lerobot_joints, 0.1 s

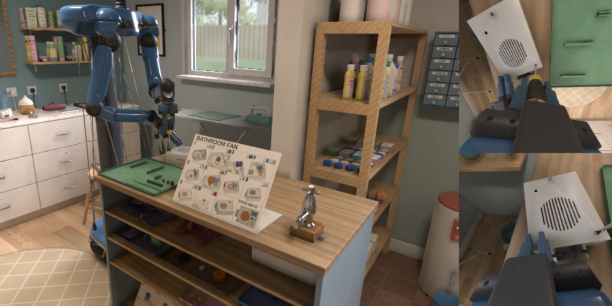R joints -40 -23 107 -40 -52 59, 405 -92 74, 75 -4 -66, -5 -100 0, 14. L joints -54 32 77 0 -110 19, 400 -215 200, 1 0 -100, -57 -82 -1, 33. Torso joints 833. Base. Camera 1185 -1917 639, -24 92 -30, 97 26 2
{"right_j1.pos": -39.7, "right_j2.pos": -23.0, "right_j3.pos": 107.5, "right_j4.pos": -40.2, "right_j5.pos": -52.0, "right_j6.pos": 58.7, "right_grip.pos": 15, "left_j1.pos": -53.6, "left_j2.pos": 32.4, "left_j3.pos": 77.4, "left_j4.pos": -0.4, "left_j5.pos": -109.6, "left_j6.pos": 18.8, "left_grip.pos": 35, "t1.pos": 832.6, "forward.pos": 0.0, "left.pos": 0.0, "turn_left.pos": 0.0}

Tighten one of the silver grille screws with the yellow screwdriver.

{"right_j1.pos": -39.3, "right_j2.pos": -22.9, "right_j3.pos": 107.2, "right_j4.pos": -39.8, "right_j5.pos": -51.9, "right_j6.pos": 58.4, "right_grip.pos": 15, "left_j1.pos": -53.3, "left_j2.pos": 32.4, "left_j3.pos": 77.1, "left_j4.pos": 0.0, "left_j5.pos": -109.4, "left_j6.pos": -8.6, "left_grip.pos": 0, "t1.pos": 832.2, "forward.pos": 0.0, "left.pos": -0.2, "turn_left.pos": 0.0}
